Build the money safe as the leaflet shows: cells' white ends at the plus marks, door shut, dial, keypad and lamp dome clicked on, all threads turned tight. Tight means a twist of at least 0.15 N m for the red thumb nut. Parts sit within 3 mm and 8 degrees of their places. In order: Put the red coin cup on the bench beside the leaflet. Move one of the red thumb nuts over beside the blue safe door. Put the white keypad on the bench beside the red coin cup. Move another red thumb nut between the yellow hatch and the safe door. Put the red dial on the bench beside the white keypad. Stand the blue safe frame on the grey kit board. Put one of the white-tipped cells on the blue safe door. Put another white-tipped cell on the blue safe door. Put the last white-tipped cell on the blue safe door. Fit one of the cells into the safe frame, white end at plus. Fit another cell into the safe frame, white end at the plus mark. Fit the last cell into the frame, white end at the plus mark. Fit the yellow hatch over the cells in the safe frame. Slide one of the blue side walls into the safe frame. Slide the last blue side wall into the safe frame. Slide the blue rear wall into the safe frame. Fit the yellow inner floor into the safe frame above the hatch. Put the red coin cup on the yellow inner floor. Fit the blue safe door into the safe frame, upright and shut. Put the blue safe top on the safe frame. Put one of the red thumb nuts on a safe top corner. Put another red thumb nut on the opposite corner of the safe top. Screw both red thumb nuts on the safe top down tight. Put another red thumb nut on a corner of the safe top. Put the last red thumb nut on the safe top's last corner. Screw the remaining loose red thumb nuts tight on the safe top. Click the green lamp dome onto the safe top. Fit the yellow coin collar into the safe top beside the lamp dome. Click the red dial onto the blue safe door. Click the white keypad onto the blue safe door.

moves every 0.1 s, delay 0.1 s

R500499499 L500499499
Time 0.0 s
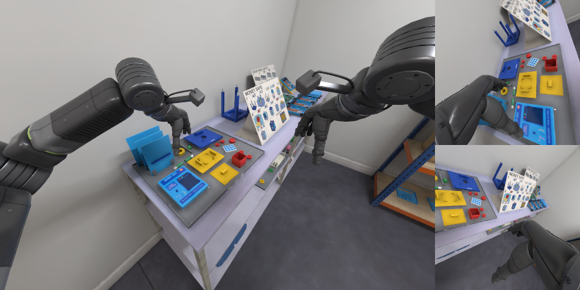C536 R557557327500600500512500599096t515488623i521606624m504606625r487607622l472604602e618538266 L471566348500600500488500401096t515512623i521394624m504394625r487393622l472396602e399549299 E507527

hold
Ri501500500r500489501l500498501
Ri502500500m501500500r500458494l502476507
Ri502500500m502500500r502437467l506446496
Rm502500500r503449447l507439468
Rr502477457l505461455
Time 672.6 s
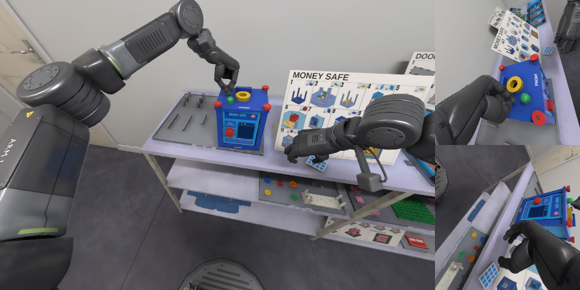C546 R566592320535591524412523542039t515520624i524574625m506574625r490540566l479539560e628548248 L507561373502600500406502467000t514455618i525450625m503453625r490458561l479460554e429533315 E512538

R544509518491519520500t500498500i500502500m500502500e507510483 Lt496508502m501498501
R542514522491517519500t500494500i500506500m500506500e503512493 Lt500503501
R537516524493515516500t500498500i500501500m500502500 Lt502502502m501500500
R527518520495511512500t500493500i500507500m500507500 Lm501500499
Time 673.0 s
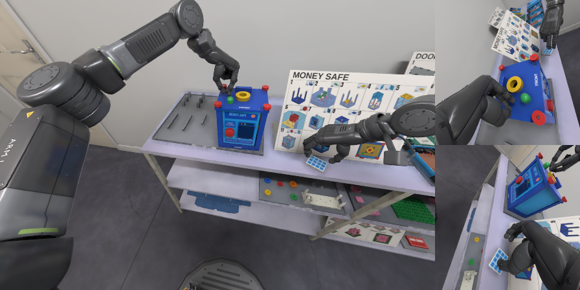C546 R582596326512599506420506560050t515515624i524579625m506579625r490540566l479539560e631552241 L507561373501600500406502467001t509466621i524449626m504450627r490460566l478461559e429533315 E512538

R517517513497507507500t500491500i500509500m500509500 Lt503497499i499504498m501504497
R508512505499503503500 Lt504481493i496511495m500510493r500499498l500500498
R502507501500501501500 Lt506468485i495517491m499516489r500500497l501500497
Lt505469484i496513492m499515490r500500497
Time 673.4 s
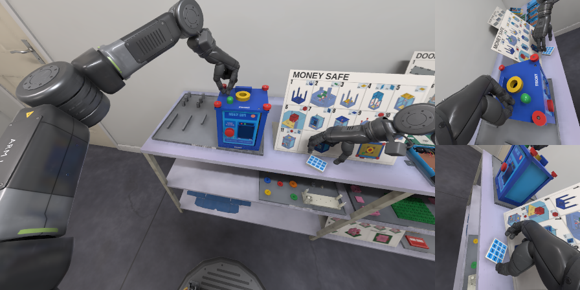C546 R590603332500600500427500569069t515505624i524589625m507589625r490540566l479539560e630555242 L507561373501600500406501467000t513463621i522456623m504454624r490460565l478461559e429533315 E512538

Lt504478490i498509495m500510494r500500497l501499497
Lt503487495i500506497m500507496r500500497
Lt502495498i501502499m498503498r500500497l500500498
Lt501503500i501498501m497500500r500500497l500500498
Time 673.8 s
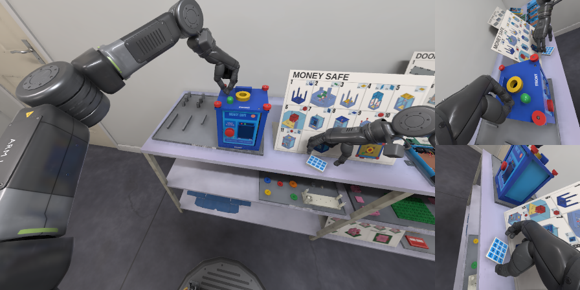C546 R590604332500600500427500569071t515504624i524590625m507590625r490540566l479539560e630556242 L507561373501600500406501467000t514458620i522455624m508453624r490460561l479460555e429533315 E512538

Lt500508501i500495502m497497501l500500498
Lr500499498l500499498
R497498500 Lm500498501r499498500l500499499
Lt501488496i498506497m500506496l500500501
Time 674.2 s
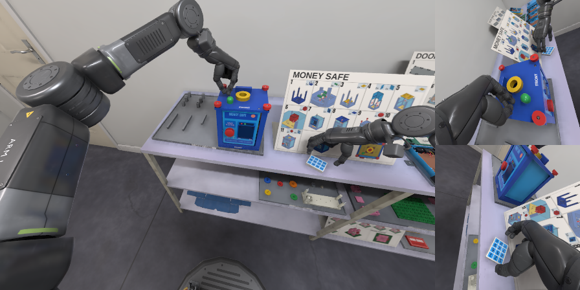C546 R590604332500600500427500569071t515504624i524590625m507590625r490540566l479539560e630556242 L507561373501600500406501467000t514464621i524451625m505450625r490460558l479460553e429533315 E512538

Lt504473489i496514493m499514491l500500501
Lt505467484i495516491m499516489r500499499l500499500
R499499499 Lt504476488i498514493m498512493r500499497l500499498
Lt503483492i502511495m497508495
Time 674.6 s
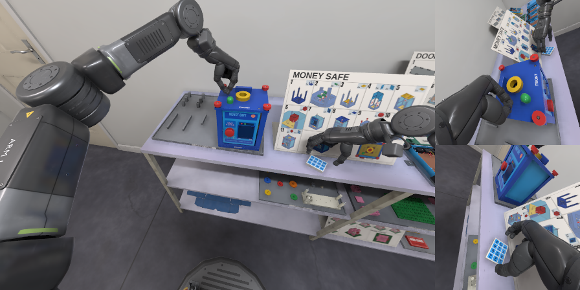C546 R590604332500600500427500569071t515504624i524590625m507590625r490540566l479539560e630556243 L507561373501600500406501467000t514459619i518452624m507454623r490458559l478459553e429533315 E512538

R499505499 Lt499510503i504495502m498494503r500502508l501502507
R499517500 Lt499507503m498493503
R499524501 Lt498507503m497494503
R499524501 Lt499503502r500500503
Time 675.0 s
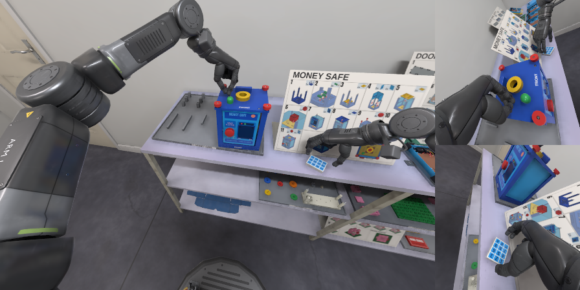C546 R590607332500600500427500569071t515504624i524590625m507590625r490540566l479539560e630557243 L507561373501600500406501467000t515462621i524449626m506450625r490460563l479461557e429533315 E512538

R499516500 Lt500501501i500501500m500500501
R499508499 Li500501500m501501500
Lt501503500i499502499m501501499
Lt502487496i497508497m500508495r500500498l500500499
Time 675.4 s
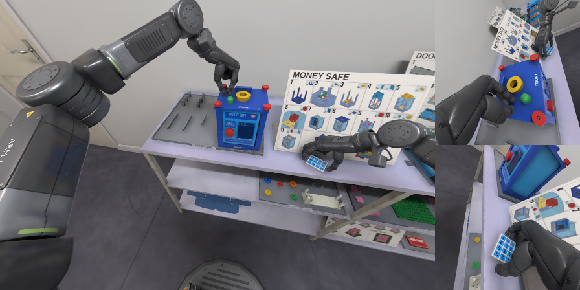C546 R590614332500600500427500569071t515504624i524590625m507590625r490540566l479539560e630560243 L507561373501600500406501467003t514465623i525448626m505448627r490460566l479461559e429533315 E512538

Rt500506500i500495500m500495500 Lt504473488i495515493m499515491r500500497l500500497
Lt505464481i495518490m498518488r500500497l501500497
Ri500495500m500495500 Lt504473486i497515492m498513492r500500497
Rt500505500i500495500m500495500 Lt503482491i499512494m498508495r500500497l501499498
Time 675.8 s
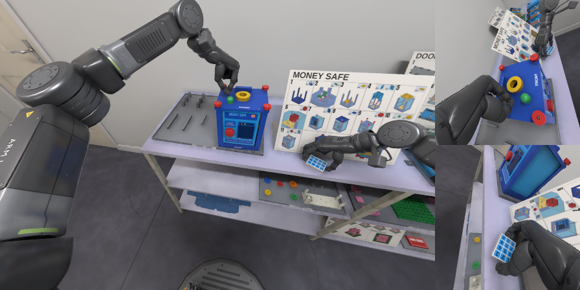C546 R590614332500600500427500569064t515508624i524586625m506587625r490540566l479539560e630560243 L507561373501600500406501467000t515458621i521452625m506454623r490460563l479461557e429533315 E512538

Ri500495500m500495500 Lt501490495i500507497m498503498r500500497l500500498
Rt500504500i500495500m500495500 Lt500498498i500503499m498499500r500500497l500500498
Rt500502500i500499500m500499500 Lt499506501i499497501m498496502r500499497l500500498
Rt501508500i500497500m500498500r500500499l500500499 Lt499507502m500496503r500499497l500499498
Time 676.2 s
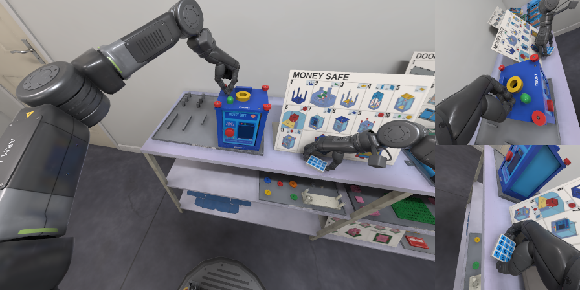C546 R590614332500600500427500569058t515510624i524582625m506583625r490540566l479539560e630560243 L507561373501600500406501467000t516457620i525452625m505454623r490460560l479460554e429533315 E512538

Rt501514499i499495500m500495499r500500497l500500497 Li500498501m500497502r500499499
Rt501516499i499493500m500494499l501500497 Lt500496499i499503499m500502499l500499500
Ri499492499m500492498r500500497 Lt502479492i496511495m500510494r500499501l500500501
Rt501515498i500491499r500500497l501501497 Lt505467483i494517491m499516489r500499500
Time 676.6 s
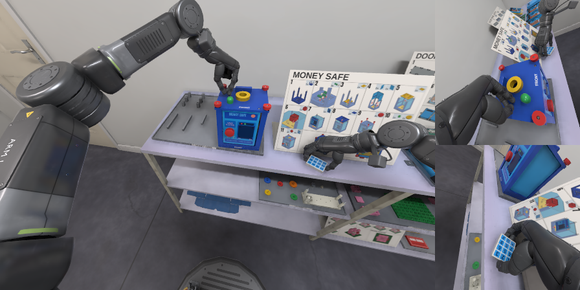C546 R590614332500600500427500569056t515512625i524582626m507582625r490540563l479539557e630560243 L507561373501600500406501467000t515461621i524451625m505452624r490459558l478459553e429533315 E512538

R498497499 Lt504472485i495514492m499513491r500499498l500499498
R498494499m499493499r500500497l500500498 Lt503483491i497510495m500508495
R499485499r500500497l500500498 Lt501492496i498506497m499504498r500499497
R499475498e500489502 Lt499500499i499502499m498500500l500499498
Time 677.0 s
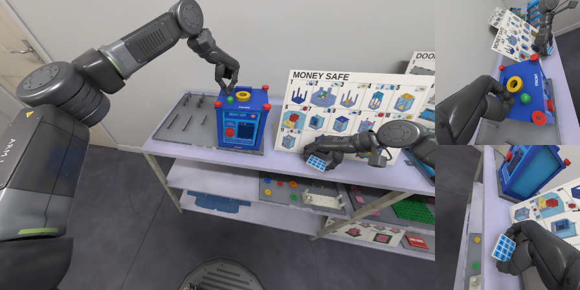C546 R589613332500600500427500569055t515511624i524581625m507582625r490540560l479540554e630559243 L507561373501600500406501467000t516455620i525452624m507455623r490458557l478458552e429533315 E512538

R499468498 Lt498508502i499497502m498496503r499499498
R498467498m500493499r499501498l500501498 Lt498509502m500495502r499499500l501500500
R498474498 Li500499501m500496502r500500502l501501502
R499483498 Lt500497499i499504498m500501499r500501504l501502503
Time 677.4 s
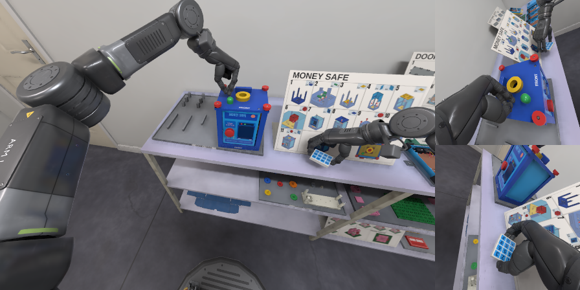C546 R589603332500600500427500569055t515511624i524581625m506582625r490540558l479540552e630556243 L507561373501600500406501467000t515460621i525449626m505451625r490457555l478458550e429533315 E512538

R499492498499500500500r500502499l500501499 Lt502480492i497512495m499510494l501501503
Lt505467483i495517491m499517489l500500501
R499498500 Lt504473486i495513493m501513492r500499498l500499498
Lt502486493i497509495m501507496
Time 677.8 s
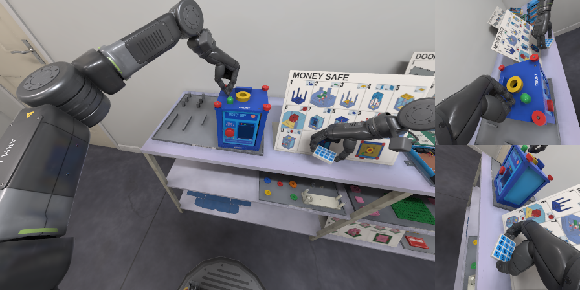C546 R589599331500600500427500569055t515511624i524581625m506582625r490542556l478542551e630554243 L507561373501600500406501467000t515453619i524453624m503455622r490458559l479459553e429533315 E512538

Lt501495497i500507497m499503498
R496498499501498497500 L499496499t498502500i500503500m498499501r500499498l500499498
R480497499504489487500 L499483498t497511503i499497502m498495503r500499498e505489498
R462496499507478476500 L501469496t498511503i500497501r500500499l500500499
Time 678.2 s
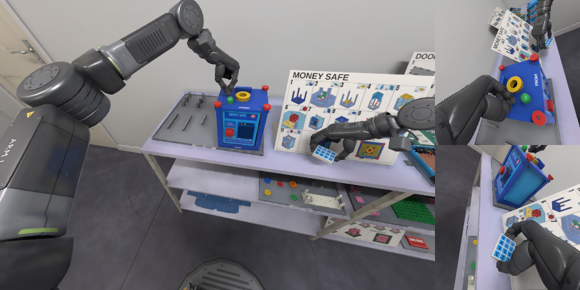C546 R589599332501600500427501568055t515511624i524581625m506582625r490543556l478542551e630554243 L507561373501600500406501467000t516453619i526452625m504455622r490457556l478458551e429533315 E512538

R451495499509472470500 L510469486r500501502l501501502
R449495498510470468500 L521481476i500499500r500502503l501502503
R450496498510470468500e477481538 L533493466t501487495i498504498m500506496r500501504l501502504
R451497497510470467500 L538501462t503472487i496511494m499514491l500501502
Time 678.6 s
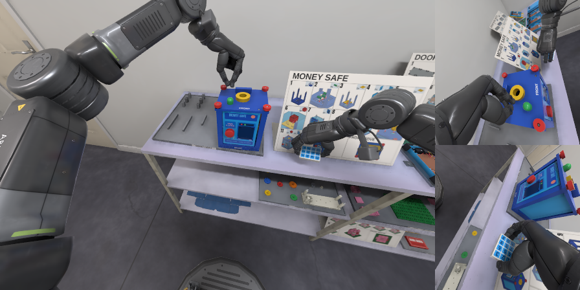C546 R575598332533593516413524542055t515511624i524581625m506582625r490543556l478542551e625550254 L511552369502600500406502467000t514464621i524453625m505450625r490458557l478459551e432528314 E512538

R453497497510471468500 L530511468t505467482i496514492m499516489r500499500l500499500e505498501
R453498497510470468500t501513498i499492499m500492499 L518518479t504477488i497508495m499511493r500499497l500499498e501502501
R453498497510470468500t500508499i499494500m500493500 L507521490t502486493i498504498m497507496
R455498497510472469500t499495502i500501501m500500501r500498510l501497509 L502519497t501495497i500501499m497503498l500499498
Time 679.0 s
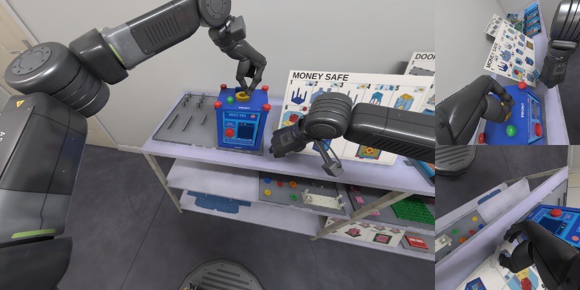C546 R557596333557568546420558513032t516526623i523573624m506574624r490543556l478542551e613543269 L523555357501600501406501467000t514457619i523455624m507453623r490457558l478459553e433526314 E512538

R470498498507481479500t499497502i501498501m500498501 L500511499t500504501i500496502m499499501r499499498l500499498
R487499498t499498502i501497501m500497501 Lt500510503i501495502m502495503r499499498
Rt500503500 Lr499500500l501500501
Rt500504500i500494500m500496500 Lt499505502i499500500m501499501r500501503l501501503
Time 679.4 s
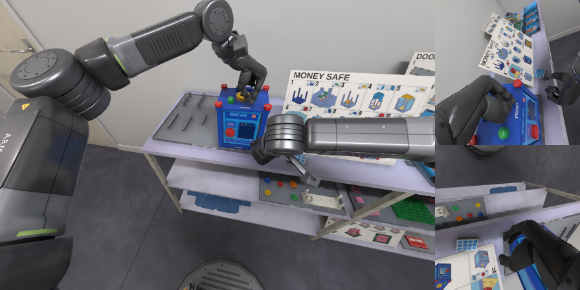C546 R545595333559545567439579500030t515525624i524570626m506570625r490541565l479539559e602538279 L524560356502600500406502466000t515458619i525451625m504452624r490456555l478458550e433528314 E512538

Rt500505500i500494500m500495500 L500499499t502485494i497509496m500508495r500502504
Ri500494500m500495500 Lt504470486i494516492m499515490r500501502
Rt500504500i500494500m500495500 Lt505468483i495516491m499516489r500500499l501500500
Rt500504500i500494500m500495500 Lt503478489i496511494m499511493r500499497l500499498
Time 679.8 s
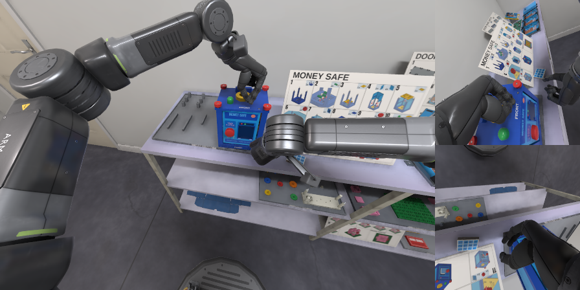C546 R545595333558546567438579500018t515531624i524563626m506564625r490541566l479539560e602539279 L524560356502600500406502467000t515456619i524454624m505454623r490458559l478459553e432528314 E512538

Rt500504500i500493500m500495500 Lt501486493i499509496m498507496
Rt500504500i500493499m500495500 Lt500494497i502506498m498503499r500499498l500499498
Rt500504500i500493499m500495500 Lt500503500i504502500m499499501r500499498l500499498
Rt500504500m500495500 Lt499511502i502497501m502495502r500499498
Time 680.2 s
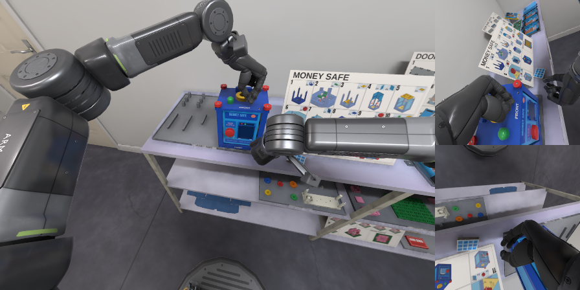C546 R545595333558546567438579500007t515535624i524555626m506558625r490541566l479539560e602539279 L524560356502600500406502467000t514455619i523452625m503454623r490457556l478458551e432528314 E512538

Ri500499500m500497500 Lm501496502r500500501l500501501
R505498500498504505500t500494500i500512501m500507500 Lr500501503l501502503
R513497503495511514500t499490500i500514501m500511500 Lt501494499i499501500m500503499r500502504l501502504
R518496505494516520500t500496500i499507500m500505500 Lt503477492i497508496m500511494
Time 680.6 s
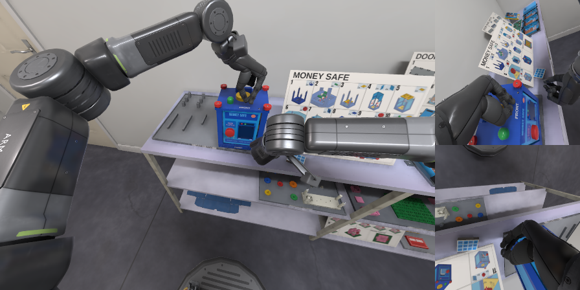C546 R546595333558547566437578500002t515538624i524553625m506555625r490541566l479539560e603539279 L524560356502600500406502467000t513465621i524453625m505450625r490457556l478459551e432528314 E512538

R520496505493516520500t500497500i500503500m500502500 Lt506465482i495515491m499517488r500500501l501500501
R519496504493515520500t500497500i500503500m500503500 Lt504474487i496512493m500513491r500499498l500499498
R519496505494515520500t500494500i500506500m500506500 Lt502486493i498508496m501508495
R519497505494516520500t500496500i500504500m500504500 Lt500494497i500506498m499504498r500499497
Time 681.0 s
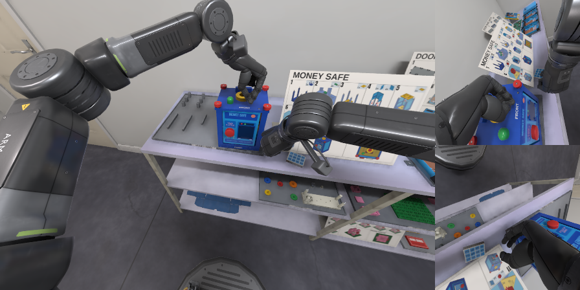C546 R553595334555568549420559509017t515531624i524563626m506563625r490541566l479539560e611542272 L524560356502600500406502467000t515454619i522452624m505454623r490458558l479459553e432528314 E512538

R520497505493517521500t500496500i500504500m500504500 Lt498502500i501502500m498500501r500499498l500499498
R521497504493516521500t500496500i500504500m500504500 Lt497511502i500496501m498496502r500499498
R521497504493516521500t500495500i500505500m500505500 Lm500496502r500500499l501500500
R521498504493516520500 Lr500501502l501501502
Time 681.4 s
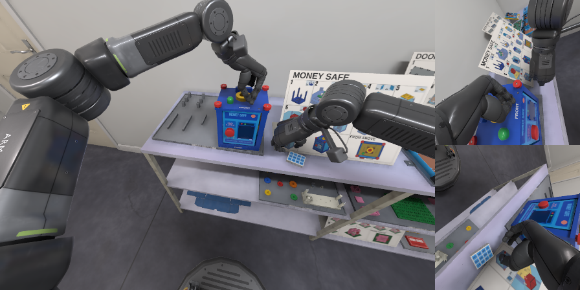C546 R560595336542585531410536524029t515525624i524569626m506569625r490541566l479539560e618547265 L524560356502600500406502467000t515457619i525451625m505453624r490457555l478458550e432528314 E512538

R520499505493515519500t500496500i500504500m500504500e511508485 Lt500503502i500498501r500501504l501501503
R520504504493515520500t500496500i500504500m500504500 Lt502485496i498505498m500507496r500501504l501501503
R521510505493517521500t500496500i500504500m500505500 Lt504470487i496512494m499515491r500501502l500501502
R519517504494515518500t500496500i500503500 Lt505467482i495516491m499516489r500500499l500500499
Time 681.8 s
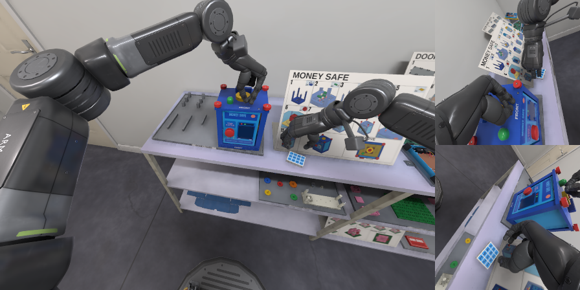C546 R567595337522596515410514540039t515520624i524574626m506574625r490541566l479539560e622551259 L524560356502600500406502467000t514462621i524452625m505451625r490458559l479459553e432529314 E512538

R514520502496510513500t500491500i500508500m500507500 Lt504478489i496509495m499511493r500499497
R506516500498505507500t500487500i500512500m500512500 Lt502488494i497504498m498507496l500499498
R501510499t500488500i500511500m500511500 Lt501496498i499501500m498503499r499499498l500499498
R499504500 Lt499505501i499497502m499499501r499499498l500499498
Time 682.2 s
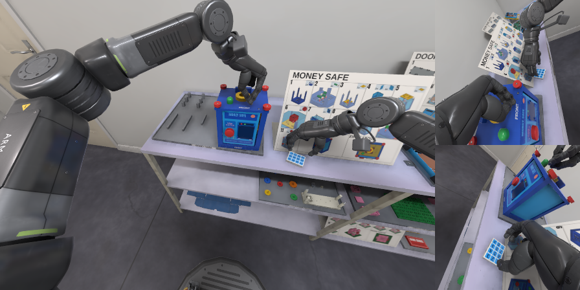C546 R573603338504600507415500553056t515511625i524583626m506582625r490541566l479539560e625557254 L524561356501600500406501467000t515455619i525455624m505453623r490457557l478459552e432529314 E512538

Lt499510503i500497502m502496503
Lm501496502r500500501l501500501
Lr500501503l501501503
Lt501494498i499503499m500503498r500502504l501502504
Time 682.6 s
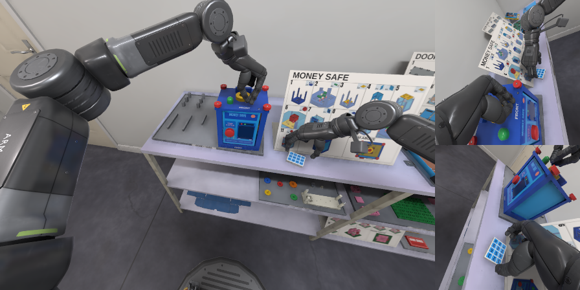C546 R573604338504600507416500554070t515504624i524589626m506589625r490541566l479539560e625558254 L524561356501600500406501467000t514462621i525450625m505451626r490457556l478458550e432529314 E512538

R499501499 Lt503477491i496511495m500511493
R499511499 Lt505466482i494518491m499517488r501500500l500500501
R499522499 Lt504474486i495513493m499513491r500499497l500499498
R499525499 Lt502485492i497509496m500508495
